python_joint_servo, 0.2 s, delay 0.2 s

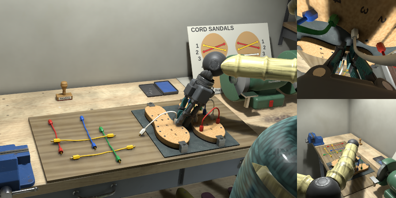R joints 96 68 80 106 107 65 139, 725 -336 905, 12 41 -90, -96 28 0, 13. Torso joints 589. Camera -191 627 1652, 67 -58 -46, -62 -78 8
arm.servo_j([1.680, 1.192, 1.390, 1.847, 1.873, 1.131, 2.430])
arm.gripper.move(0.013)
torso.move(0.589)

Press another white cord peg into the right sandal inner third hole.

arm.servo_j([1.678, 1.187, 1.384, 1.845, 1.865, 1.136, 2.434])
arm.gripper.move(0.000)
